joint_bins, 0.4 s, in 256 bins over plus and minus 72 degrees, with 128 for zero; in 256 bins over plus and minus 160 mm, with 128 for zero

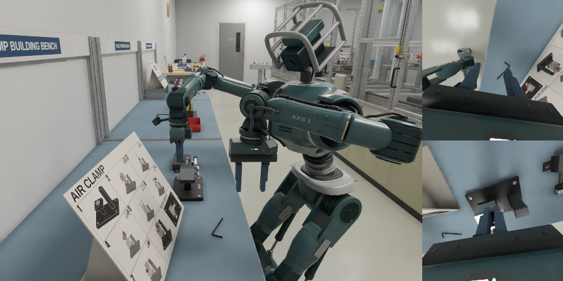R joints 110 11 -110 78 -67 79 79, 500 -18 129, -1 1 -100, -31 -95 0, 9. L joints 118 76 -104 114 102 -100 -64, 382 359 180, 1 0 -100, 98 -21 1, 50. Torso joints 336. Base. Camera 661 1001 517, -25 -92 -30, -97 26 0

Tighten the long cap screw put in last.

129 128 126 128 130 127 152 0 128 128 128 128 128 128 128 116 128 128 128 128
